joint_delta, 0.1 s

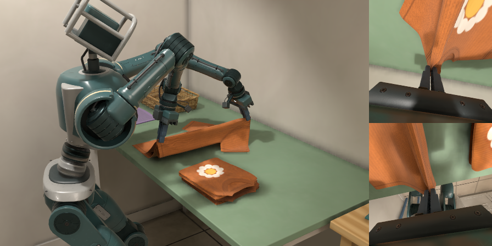R joints 130 -12 -122 103 -33 56 57, 258 68 909, -24 -9 -97, 35 -94 0, 4. L joints 105 25 -120 68 88 -61 65, 661 218 909, 40 15 -90, -34 94 0, 5. Torso joints 336. Base. Camera 19 -1468 1579, 20 91 -36, 98 -21 -1

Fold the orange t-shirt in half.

R497496496500499494499501 L498500499501498504502495 T524 B500500500
